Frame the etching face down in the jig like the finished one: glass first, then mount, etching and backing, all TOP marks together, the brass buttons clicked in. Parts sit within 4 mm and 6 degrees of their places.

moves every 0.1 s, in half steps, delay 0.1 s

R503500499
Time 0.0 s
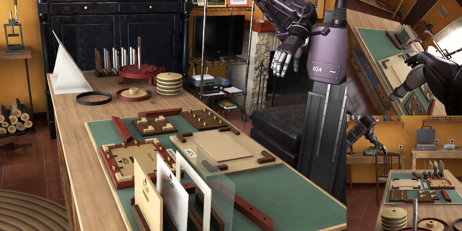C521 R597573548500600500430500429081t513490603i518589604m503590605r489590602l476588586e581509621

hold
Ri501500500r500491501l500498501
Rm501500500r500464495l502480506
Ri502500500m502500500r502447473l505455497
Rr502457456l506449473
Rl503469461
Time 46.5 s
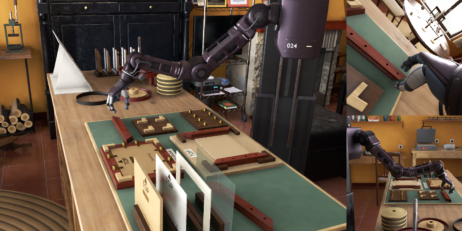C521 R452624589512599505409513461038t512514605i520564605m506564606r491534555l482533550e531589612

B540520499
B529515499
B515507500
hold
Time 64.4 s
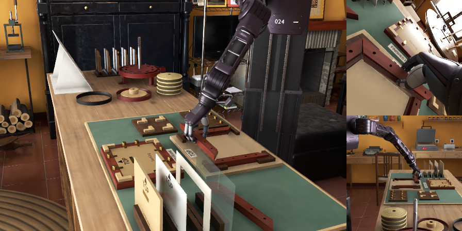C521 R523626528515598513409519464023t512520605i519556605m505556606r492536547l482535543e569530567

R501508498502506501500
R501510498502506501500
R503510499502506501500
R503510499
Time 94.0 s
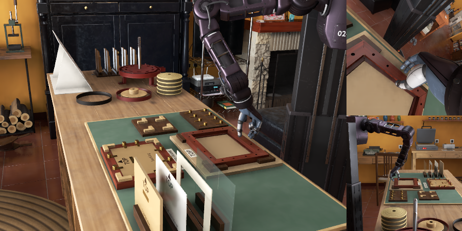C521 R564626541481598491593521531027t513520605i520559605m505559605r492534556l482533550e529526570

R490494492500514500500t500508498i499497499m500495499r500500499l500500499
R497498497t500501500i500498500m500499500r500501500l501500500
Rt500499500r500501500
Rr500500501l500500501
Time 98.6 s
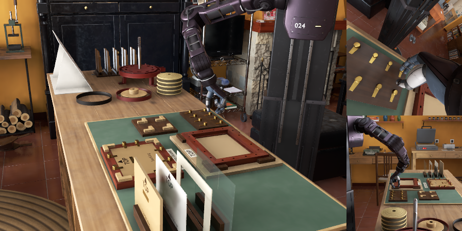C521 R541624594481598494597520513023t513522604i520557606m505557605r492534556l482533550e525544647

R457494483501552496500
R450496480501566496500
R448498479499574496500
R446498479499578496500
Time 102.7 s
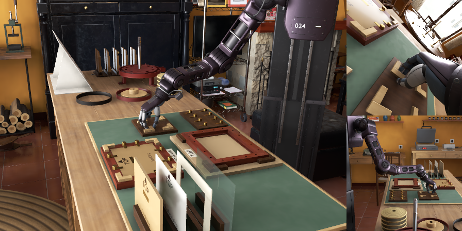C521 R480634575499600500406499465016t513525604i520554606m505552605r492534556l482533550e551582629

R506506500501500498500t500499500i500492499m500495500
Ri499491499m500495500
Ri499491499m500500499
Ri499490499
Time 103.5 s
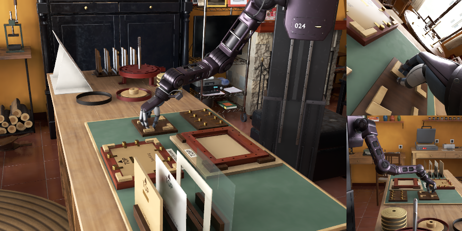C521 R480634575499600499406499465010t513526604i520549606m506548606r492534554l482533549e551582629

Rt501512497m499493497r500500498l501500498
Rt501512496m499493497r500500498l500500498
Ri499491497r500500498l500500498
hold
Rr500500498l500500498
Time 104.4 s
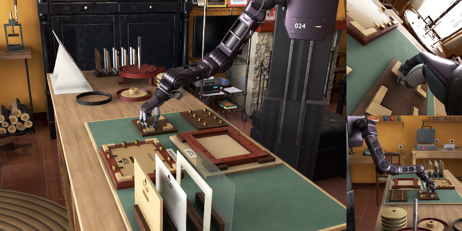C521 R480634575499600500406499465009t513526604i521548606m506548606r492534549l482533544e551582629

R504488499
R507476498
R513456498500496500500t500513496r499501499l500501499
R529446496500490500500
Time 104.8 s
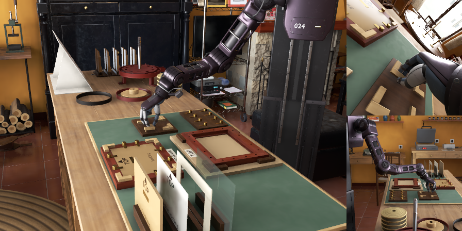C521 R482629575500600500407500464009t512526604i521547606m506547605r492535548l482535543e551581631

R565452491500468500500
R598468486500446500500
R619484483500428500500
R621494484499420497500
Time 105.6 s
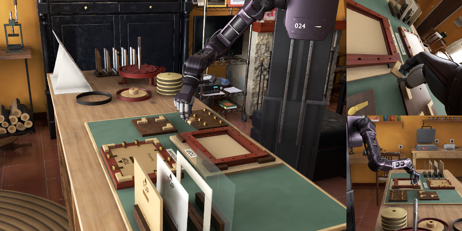C521 R520623569500600500468500405009t512526604i521547606m506547605r491535547l482535543e549568653

R612502483498422499500
R608502484500426500500
R596504486501438498500e463478480
R583508487501450498500
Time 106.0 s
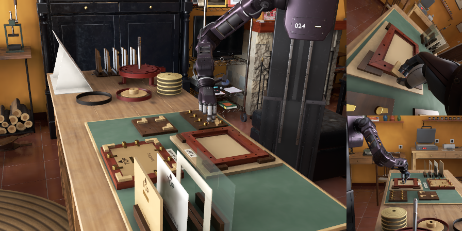C521 R541623567500600500517500401009t513525604i521547606m504547605r491536547l482535543e540561653

R564514489499466497500
R541516493498478499500
R518512496500490500500
R508506496500494500500
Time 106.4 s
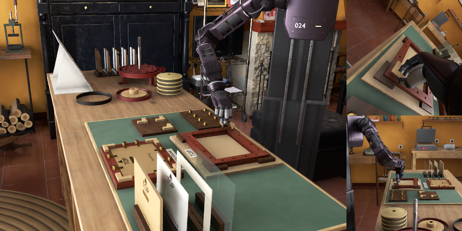C521 R550626566501600500534499406009t513525604i521547606m504547605r491536547l482535543e539562650

R503502497
hold
hold
R503500499501498503500
R501500496500494506500
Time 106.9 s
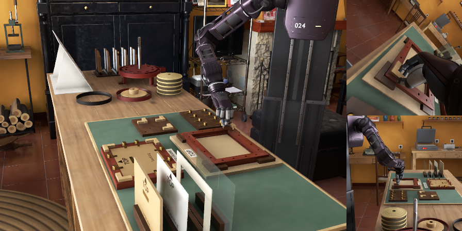C521 R550626565501600499535499406009t513525604i521547606m504547605r491536547l482535543e538562649

R500498494500492506500
R501500496501496504500
R501504496
R503508499
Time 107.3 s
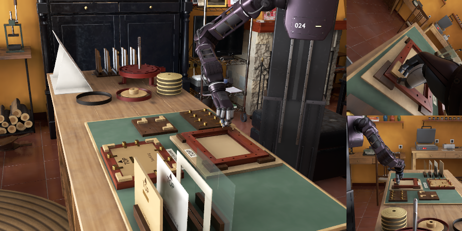C521 R550627565497600500539501408009t513525604i521547606m504547605r491536547l482535543e538562648

R503510499t500514496i498495498m500492496
R503512499
R503512499
R501508498
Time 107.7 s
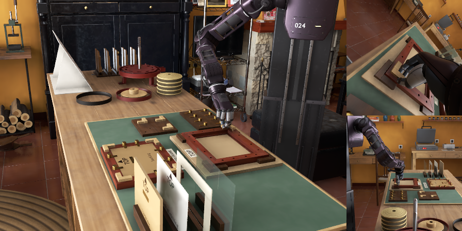C521 R550629565497600500538501408009t512525604i520547606m505547605r491536547l482535543e538563648

hold
hold
Rt501512497i499496499m500493497
Rt500505499i500498500m500497499
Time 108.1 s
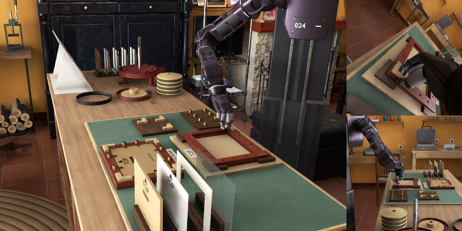C521 R550629565497600500538501408009t512525604i520547606m505547605r491536547l482535543e538563648

Rt500499500i500501500m500501500
Rt500497500i500503500m500503500
Rt500496500i500505500m500505500
Rt500495500i500511500m500509500r500499503l500499503
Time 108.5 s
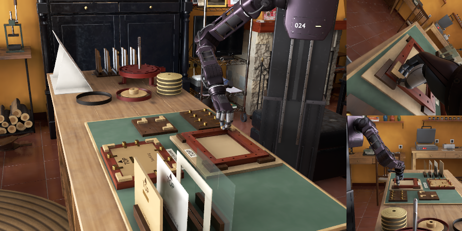C521 R550629565497600500538501408015t512522605i520549605m505550605r491536547l482535543e538563648

Rt500498499i500512499
Rt500501499i500511499r500499506l501498505
Rt500502500i500507500r500499504l500500503
Ri500501500r500500503l500500502
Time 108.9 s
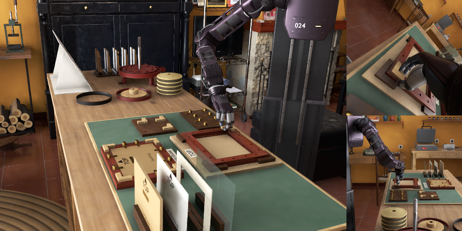C521 R550629565497600500538501408026t512520604i520560604m505557605r491535552l482533547e538563648

Ri500497501r500500502l500500501
R503496499
R503490499i500496501l501500501
R503482499i500498500r500500501
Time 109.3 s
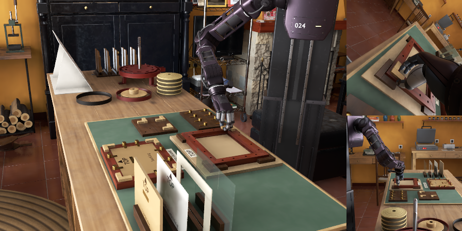C521 R550629565497600500538501408024t512521605i520559605m505557605r491534554l482533548e538563648

R500476500l500500501
R483474507
R459476519r500499501
R426484535e460432517
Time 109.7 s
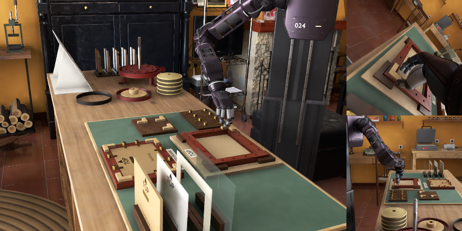C521 R548624566497600500538501408023t512521605i520557605m505557605r491534555l482533549e535558649

R400492549501502498500e459422515
R380498557e471434515
R371500562501504498500e490464516
R369498563e506496513
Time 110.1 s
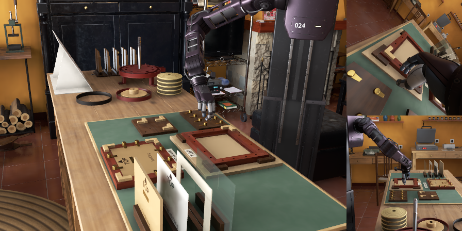C521 R523623578499600500537500407024t512521605i520557605m505557605r491534556l482533550e529545653

R369498563501504498500
R374500561
R384506556
R403518546
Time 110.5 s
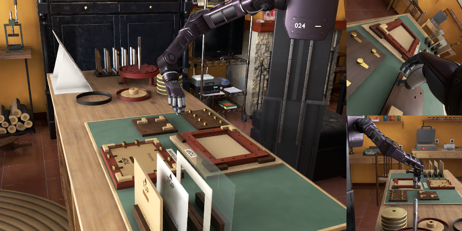C521 R501623589500600500535500406024t512521605i520557605m505557605r491534556l482533550e530549651

R424530534503502499500
R457538520
R485536507502500501500
R502526501
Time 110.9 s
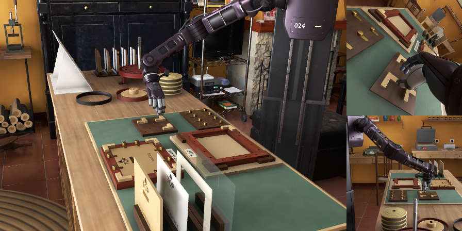C521 R487629595501600500534500406024t512521605i520557605m505557605r491534556l482533550e528554642

R504514499
hold
hold
hold
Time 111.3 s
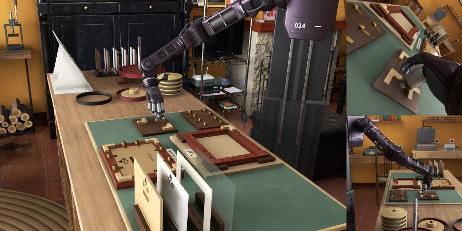C521 R487631595500600500535500406024t512521605i520557605m505557605r491534556l482533550e528556641

R503502499
R503504497500502500500
R503510497
R503512497
R503514499
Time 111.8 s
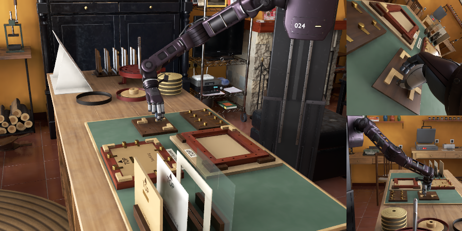C521 R487633595500600500534500406024t512521605i520557605m505557605r491534556l482533550e529557640

R503510499
R503506499
Rt500501500
hold
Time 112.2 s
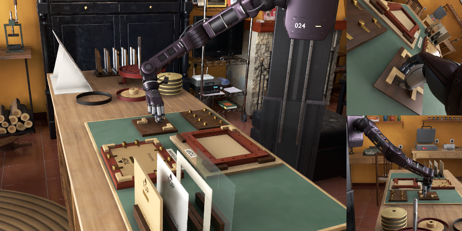C521 R487635595500600500534500406024t512521605i520557605m505557605r491534556l482533550e529558639

Rt500506500i500495500m500496500
hold
Ri500494500m500496501
R503504499t500507499i500494500m500496500
Rt500508499i500495500m500495500
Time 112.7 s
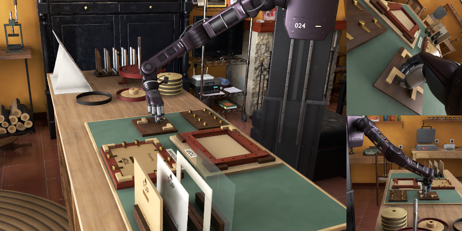C521 R487634595500600500534500406018t512522605i520552606m505553605r491534556l482533550e529558639

Ri500499500m500494500
Rt500506500m500495500
Rt501505499i499497499m500499499
Rt501509497i499493498m500497498r500500498l501500499
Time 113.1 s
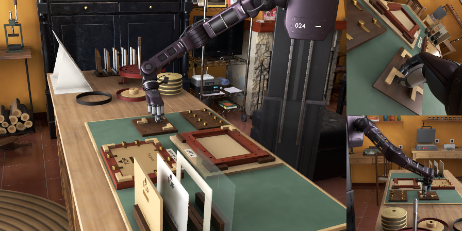C521 R487634595500600500534500406012t512526605i520550606m505549606r491534556l482533550e529558639

Rt501513495i499491497m500495497l501500498
Rr500500497
Rt501513496l501500498
Ri498493498r500500498l500500498
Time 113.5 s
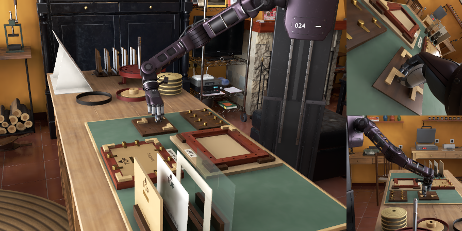C521 R487635595500600500534500406010t513527604i521549605m506549605r492533553l482533548e529558639

Rr500500498
hold
Rr500500498l500501498
hold
Rr500500498
R502502501r500501498l500501498
R502498501
R502490501
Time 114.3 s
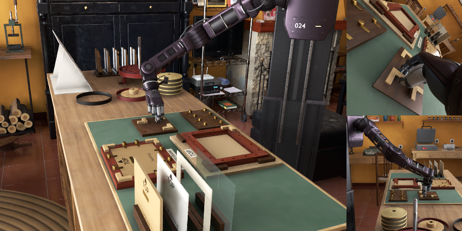C521 R487634595500600500534500406010t512527604i520549606m506549605r492534549l482535544e529558639

R502480501
R503466497m499494497r500501499e493474521
R508452490500502500500e492464529
R518450468500510500500e494466530
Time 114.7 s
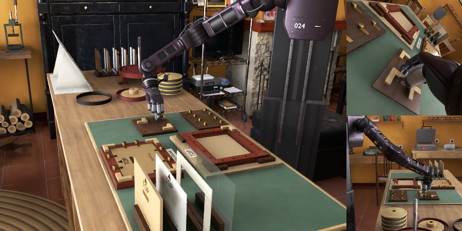C521 R487629594500600500534500406009t512527604i520549606m505549605r492535548l482535543e528553643

R534460436500524500500e497468526
R546474406500538500500
R555486388500550500500
R554494390500552500500
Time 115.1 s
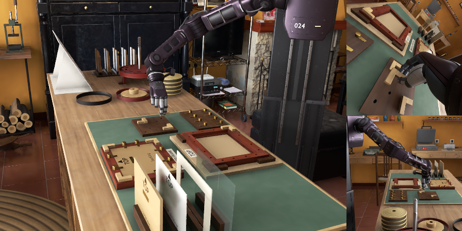C521 R494623581500600501516501401009t512527604i520549606m505549605r492535547l482535543e526547646

R551498406498548499500e467468463
R544498418498542499500e491510471
R541500421498542499500e525568484
R548500409499554502500
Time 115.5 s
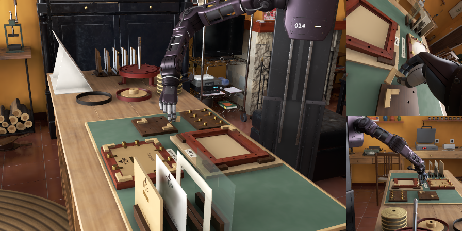C521 R504623561501600501481501402009t512527604i520549606m505549605r492535547l482535543e523548641

R554500390499566502500
R557498376499574504500
R556498374499574502500
R558498374499570502500
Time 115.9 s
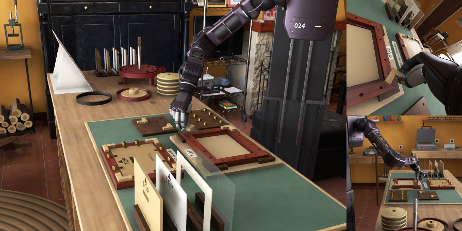C521 R514623542500600500444501417009t512527604i520549606m505549605r492535547l482535543e540576624

R558498379499566502500
R557500389501558503500
R551502399502548501500
R543506416500536500500
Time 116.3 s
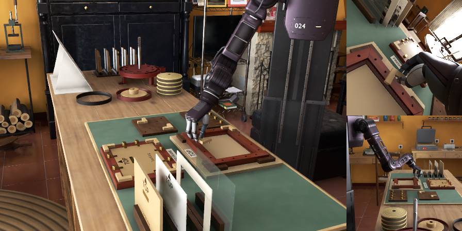C521 R525623518500600500414501449009t512527604i520549606m505549605r492535547l482535543e557584594

R534508434499528502500
R524514458499518502500
R516516474499512502500
R508512488t501512496m500495498r500501499
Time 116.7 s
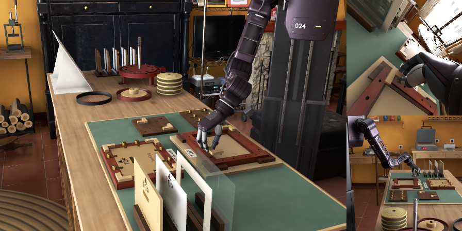C521 R531625506500600500406500465009t512527604i520549606m505549605r492535547l482535543e564583581

R504504495500502500500
R502502501
hold
hold
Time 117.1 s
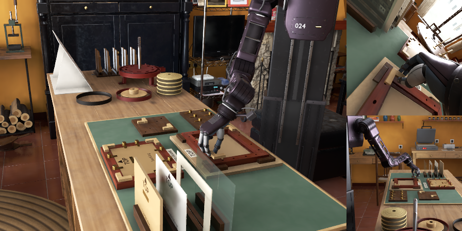C521 R531626505500600500406500467010t512527604i520549606m505549605r492536547l482535543e564582580

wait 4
R501498503
hold
hold
hold
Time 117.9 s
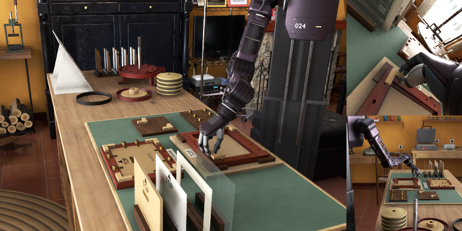C521 R531626505500600500406500467010t512527604i520549606m505549605r492536547l482535543e564582581

R504500501497500501500
R503500503491500501500
R505502504489498500500
R503506503
R502510501497500501500
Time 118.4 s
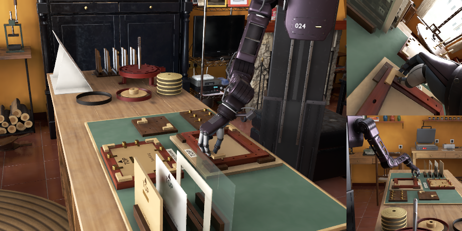C521 R531627505500600495406498466010t512527604i520549606m505549605r492536547l482535543e564584583

R502512501
R502510501
R502506501
R502502501
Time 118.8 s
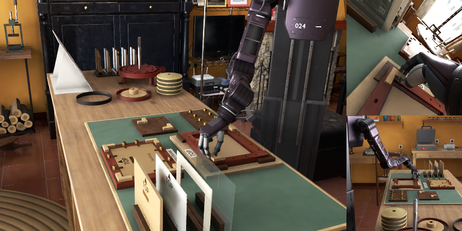C521 R531629505499600495406498466010t512527604i520549606m505549605r492536547l482535543e565584583

hold
hold
Rt501507498i499495498m500497498
Rt500501500i500499500m500499500
